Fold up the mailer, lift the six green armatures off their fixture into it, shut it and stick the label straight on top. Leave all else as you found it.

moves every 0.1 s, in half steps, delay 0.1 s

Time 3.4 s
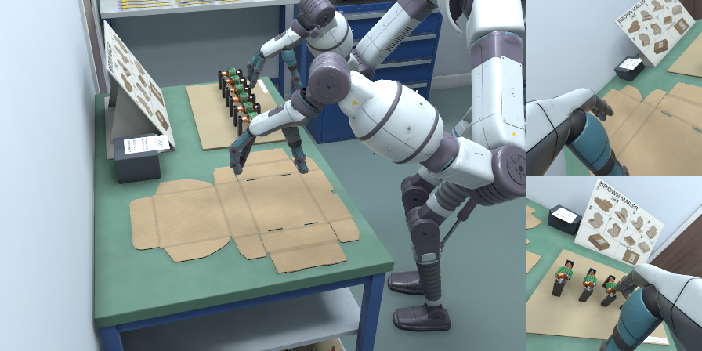C533 R512666631500600500401500510119t521486652i530630654m506630655e583684704 L507660501500600500599500490119t521513652i530370654m506370654e630660491

hold
R500490500e509500484 L500490500e504486495
R497468500500500503500e524492463 L499470502500500503500e508460486
R498444499e535476444 L497444500e511434481
R500434500500500503500e540464440 L500434500500500503500e510424483
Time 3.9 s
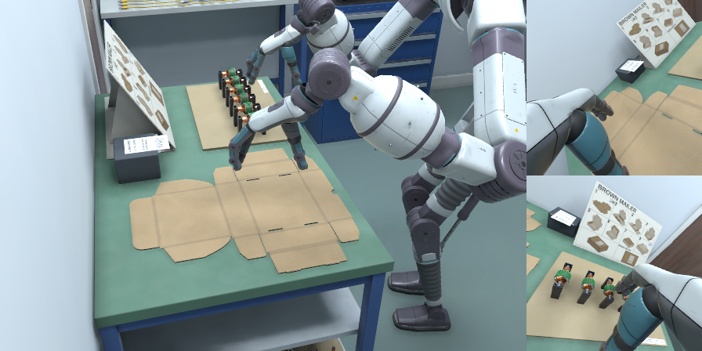C533 R511660631499600500401499510119t521486652i530630654m506630655e586682697 L506654501499600500599501490119t521513652i530370654m506370654e631653488

R503440500e544460443 L501438498e511426485
R502458501e549462449 L503456500e514432488
R501480498501500498500e557468455 L500478500500500497500e516442492
R503506500502500497500e556486459 L500502500e515458493
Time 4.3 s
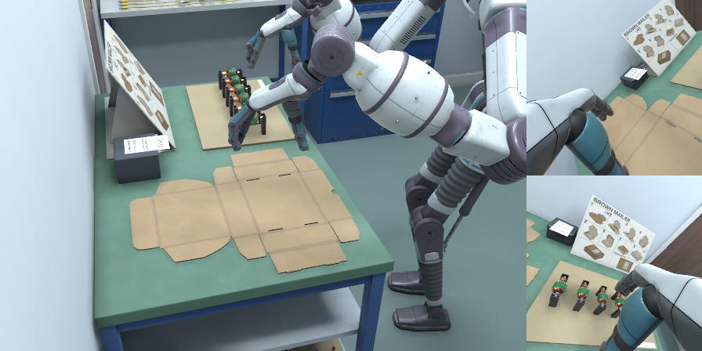C533 R511650631499600500401499510119t521486652i530630654m506630655e596675687 L506644501499600500599501490119t521513652i530370654m506370654e633638486

R503516500e537502472 L503514500500500497500
L503514500
hold
R498490499499500502500
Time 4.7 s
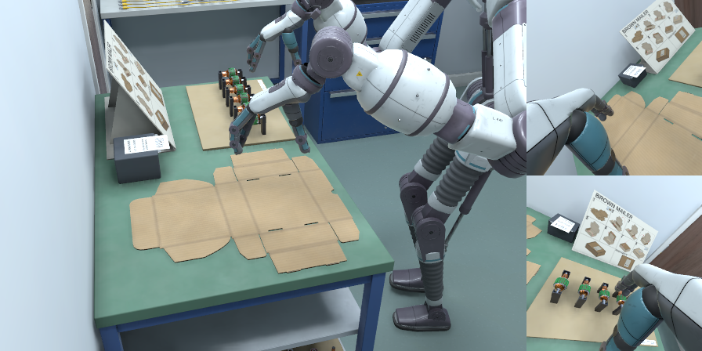C533 R511652631500600500400500510119t521486652i530630654m506630655e600675683 L507646501500600500599500490119t521513652i530370654m506370654e635636485

R500498500
B499501501
B497504504
B494510509
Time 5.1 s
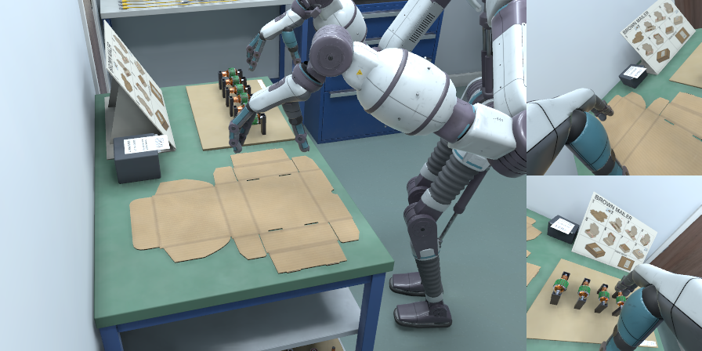C533 R512652630500600500400501510119t521486652i530630654m506630655e601675682 L507646500500600500600500490119t521513652i530370654m506370654e636636484

B491516515
B488521521
B485525526
B482530530
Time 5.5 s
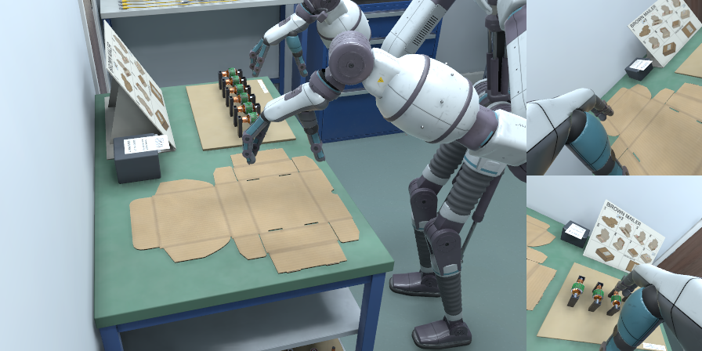C533 R516652614501600500400501504119t521486652i530630654m506630655e602675671 L518646484500600500600500496119t521513652i530370654m506370654e648636475

B479533533
B477536536
B476538538
B475539539
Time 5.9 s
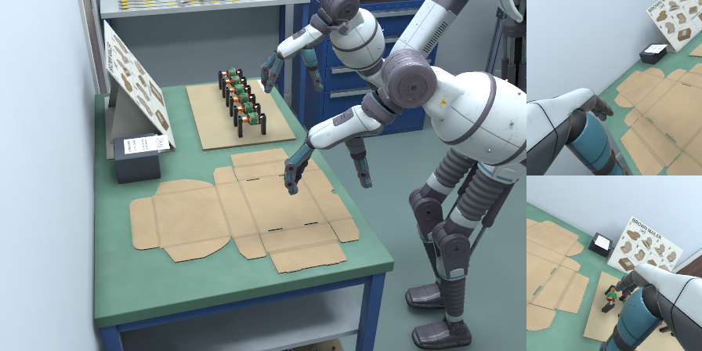C533 R527652586501600500400500495119t521486652i530630654m506630655e607675650 L542646456500600500600500505119t521513652i530370654m506370654e671636460

B475539539
B476538539
B477537538
B478535535
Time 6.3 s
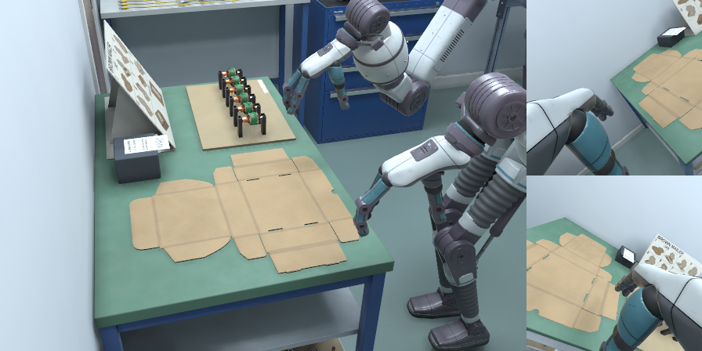C533 R541652555500600500401500484119t521486652i530630654m506630655e614675628 L571646428500600500599500516119t521514652i530370654m506370654e699636446

B480532532
B483528528
B485524524
B488520519
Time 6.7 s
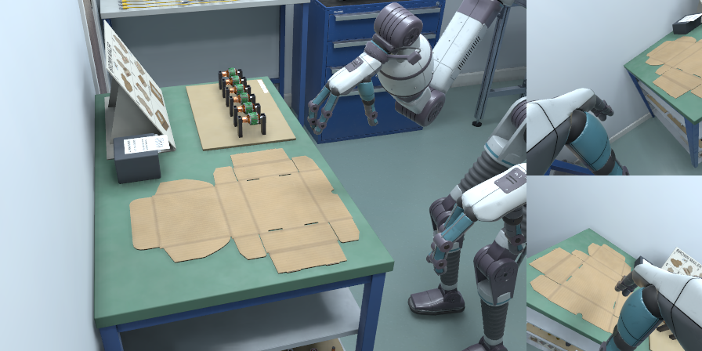C533 R555652533500600500403500476119t521486652i530630654m506630655e621675612 L594646409500600500597500524119t521514652i530370654m506370654e720637438

B492514514
B495508509
hold
hold
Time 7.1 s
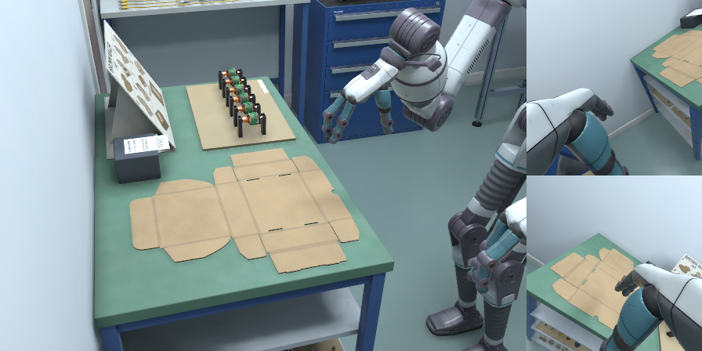C533 R560652526500600500404500473119t521486652i530630654m506630655e624675607 L603646403500600500596500527119t521514652i530370654m506370654e728637435

hold
hold
hold
hold
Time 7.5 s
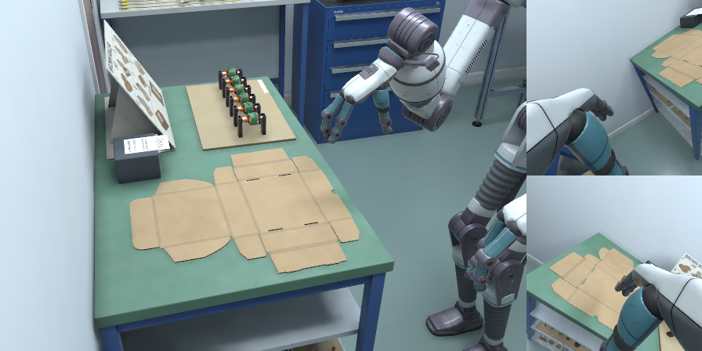C533 R559652527500600500404500473119t521486652i530630654m506630655e624675607 L602645403500600500596500527119t521513652i530370654m506370654e728636435

hold
hold
hold
hold
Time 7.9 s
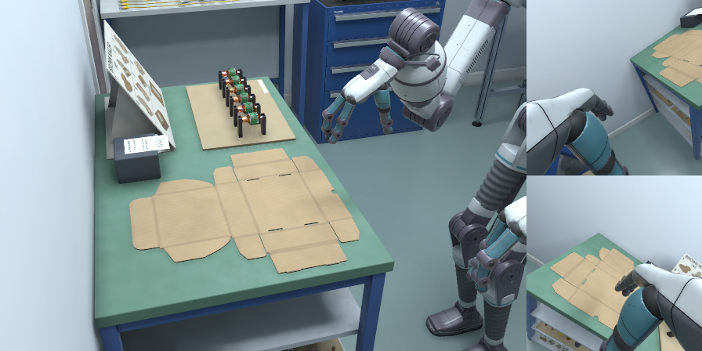C533 R560652526500600500404500473119t521486652i530630654m506630655e624675607 L602645403500600500596500527119t521513652i530370654m506370654e728636435

Li501500500
Li502500500m501500500
Li503500500m503500500
hold
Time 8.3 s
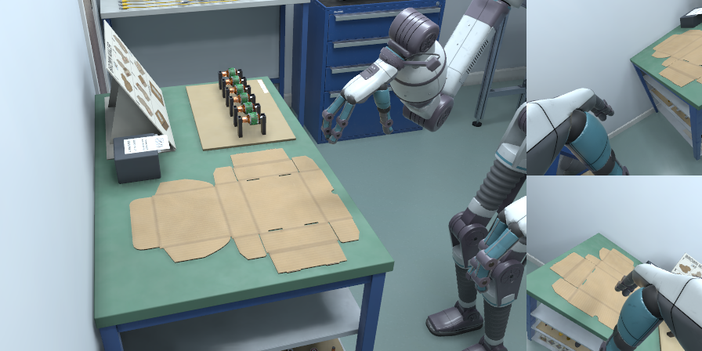C533 R560652526500600500404500473119t521486652i530630654m506630655e624675607 L603646403500600500596500527119t521514652i532371654m507370654e728636435

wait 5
Ri501500500
Ri502500500m501500500
Ri503500500m503500500
hold
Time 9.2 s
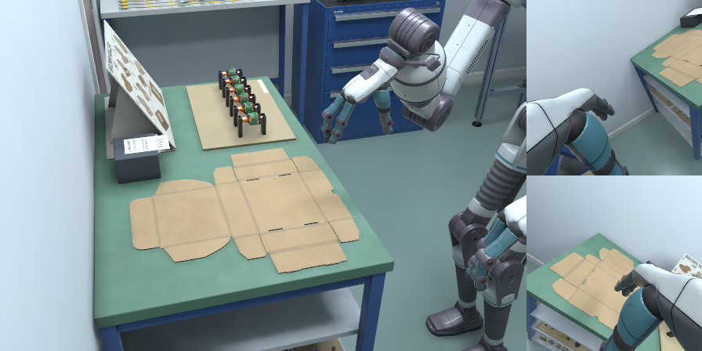C533 R560652526500600500404500473119t521486652i532629654m507630655e624675607 L602645403500600500596500527119t521514652i533371654m509370654e728636435

Rm502500500
hold
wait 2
R469502515t500502501i501498501m500497500e462488532 L461504524t500498501i501503501m500503500
R438502532501500498500t500505501i500495501e427472563 L422506547501500498500t500496501i500505501m500502500
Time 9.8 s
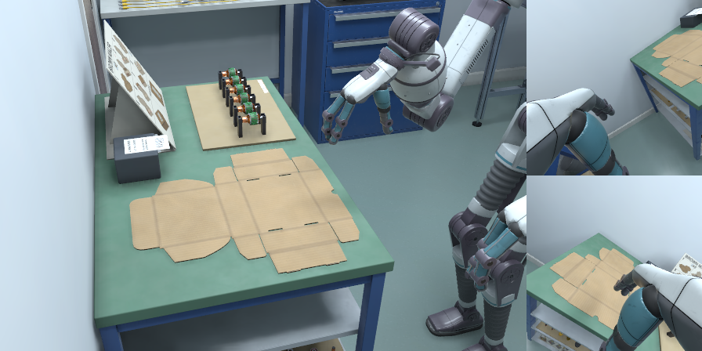C533 R560652526500600500404500473119t521486652i533629654m509630655e624675607 L602645403500600500596500527119t521514652i533371654m509370654e728636435

R414502544501500496500t500501500i500496501m500499500e406460583 L394508562501500496500t500485504i500510503m500507501
R410502543t500503501i500496500m500497500e410454583 L391506562t500497501i500503500m500502500
R414504544499500494500t500505501i500497500m500495500e416452585 L396510563500502497500t500498500i500502500m500504500
R419500540t500505501i500496500m500495500e422446584 L401508562501502498500t500500499i500501499m500504500e395522513
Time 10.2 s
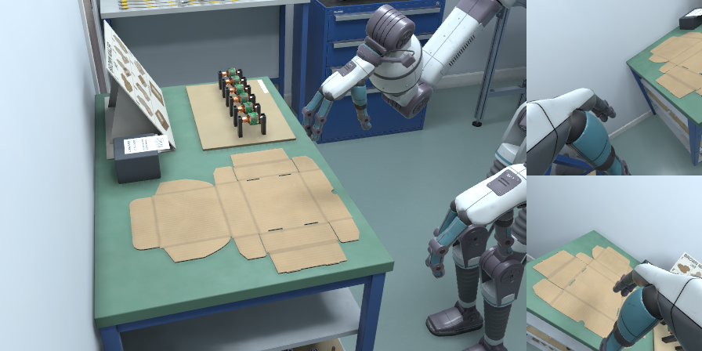C533 R544653534502600501404503473114t522490653i533623655m509626654e604666625 L582648415503600500596497527108t521505654i533379656m509375655e708635432

R421496542500502497500t500503500i500496500m500495500e426440582 L402506560t500499499i500502499
R418500542t500503500i500496500m500495500e444448568 L398508562501500498500t500497499i500504499m500505499
R417502544498502496500t500503500i500496500m500495500e462462546 L397508561t500497500i500503500m500504500
R417502544498500496500t500503500i500496500m500495500e476474530 L396508563501500498500t500495500i500505500m500505500
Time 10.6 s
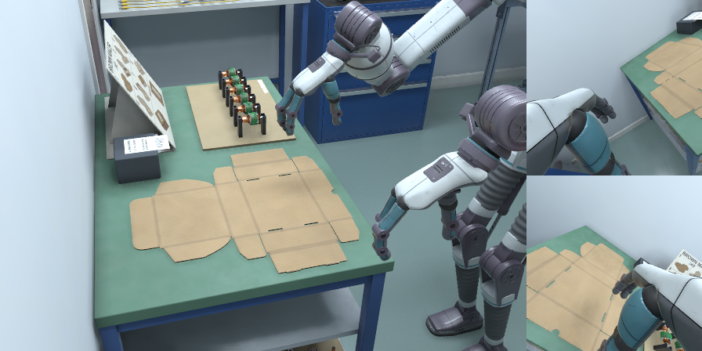C533 R528653542504600502404505474102t522496654i533618655m509620654e592655637 L563649427505600501596495526101t522503653i533382654m509381654e686639437

R417500544500500497500t500503500i500496500m500495500 L400510561501500498500t500495500i500505500m500505500
R419500540t500504500i500496500m500495500 L400508561t500494500i500505500m501506500
R419500540500500497500i500496500m500495500 L400508561498502499500t500493500i500505500m501505500
R419504540t500504500i500496500m500495500 L400510561500502497500i500506500m500506500
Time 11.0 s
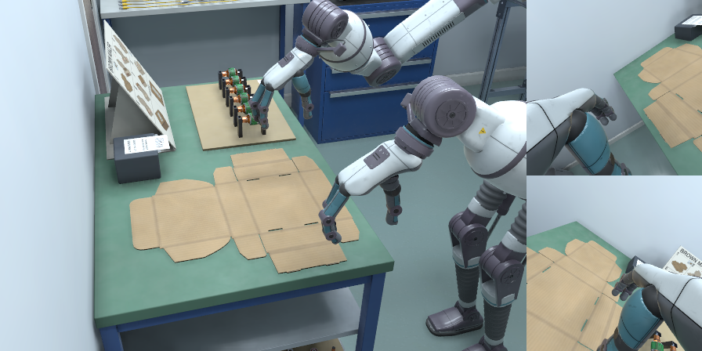C533 R512653551507600502404507474092t522501654i533613655m509613654e588651641 L542651439507600502596493526088t522496653i533388655m509387655e665640445

R418502542500502497500t500506500i500496500m500495500 L400508561t500493500m500505500
R418502542t500508500i500496500m500495500 L400508561501500498500i501505500m500506500
R419502540501502498500t500508499i500496500m500495500 L400510561t500493500i501505500m500505500
R426500538t500502500i501496500 L405508557500500500500t500497500i500505500m500505500
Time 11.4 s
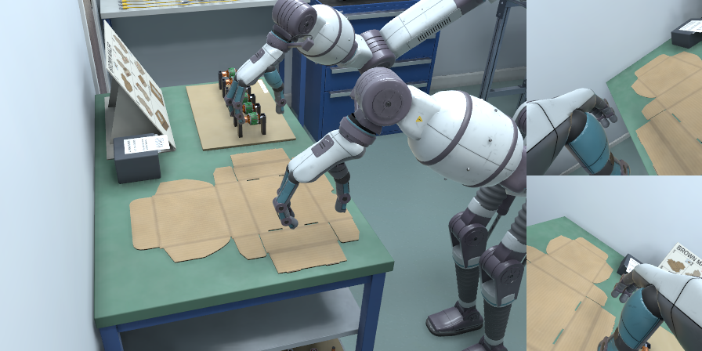C533 R496654559510599502404510475079t522508654i533607655m509607654e583645642 L522653452510599503596490525074t522489653i534395655m509394655e645638455

R452500525500500500500t500502500 L439506537t500497500i500505500m500505500
R482502512t500503500i500498500m500497500 L477502515500500500500t500497500i500505500m500505500
R500500500t499500500m500499500 L501500498t500496500i500503500
Rt499500500 L505500496t500495500i500503500m500503500
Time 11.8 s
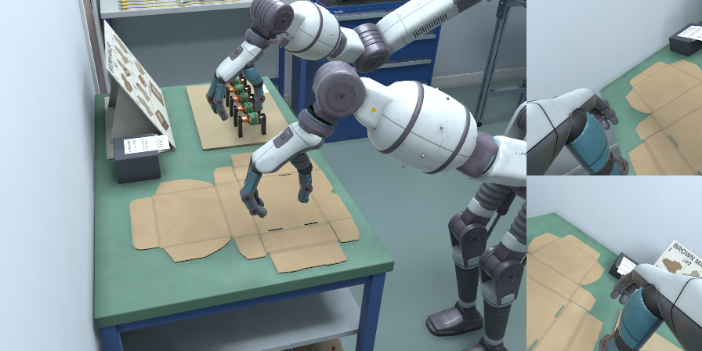C533 R487654563511599503404511475071t522512654i534604655m509603654e581642642 L512654458511599503596489525063t522485653i534401655m509401655e638636460

Rm500501500 L502500497499500502500t500489499i499506500m500506499
Lt500501500i500501500m500501500
L499502502t500503500i500498500m500498500
R497502500
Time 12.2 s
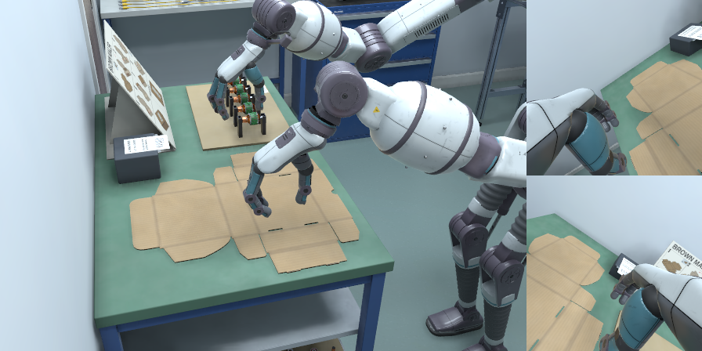C533 R488654563510599503404511475072t521511654i533604655m509604654e582642642 L512653458510599502596490525055t522479653i533404655m509404654e638636460

hold
R500500500
hold
hold
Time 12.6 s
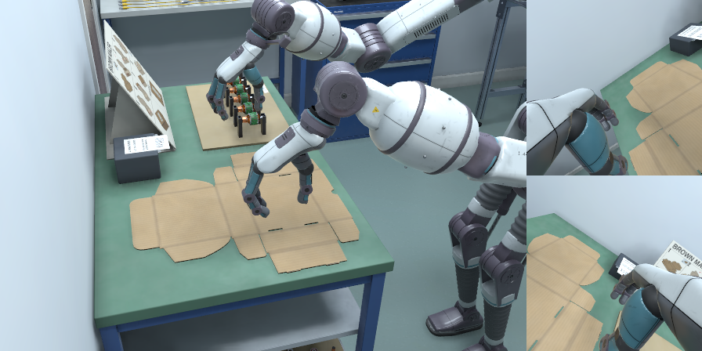C533 R487654563510599503404510475072t521511654i533604655m509604654e581642642 L512653458510599502596490525060t522482653i534402655m509402654e638636460

hold
R497546500 L496546499
R494592501 L494592498
R494626501 L494628498
